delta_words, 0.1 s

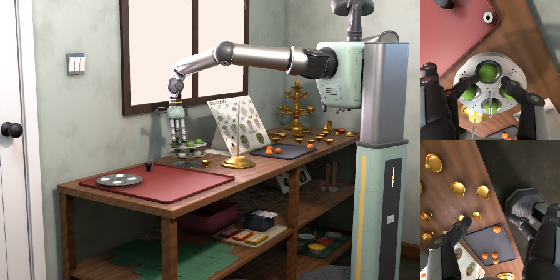R 661 333 2862, 0 100 -1, 60 -1 -80, 69, tips 0 -44 145, 23 101 131, 0 43 147, -23 101 131. L -151 402 2354, 1 100 1, -19 -1 98, 39, tips 0 29 145, 23 -95 136, 0 -27 147, -23 -94 137. Base. Camera 532, 0 17 98, 100 0 0

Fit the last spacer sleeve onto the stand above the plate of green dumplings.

R right 0 open 1t500500500i500503497m500500500r500502498 L right 5 up 26 away 26 cw 5 tipleft 2 open 1t500500500i500494495m500500500r500493494 B500500500
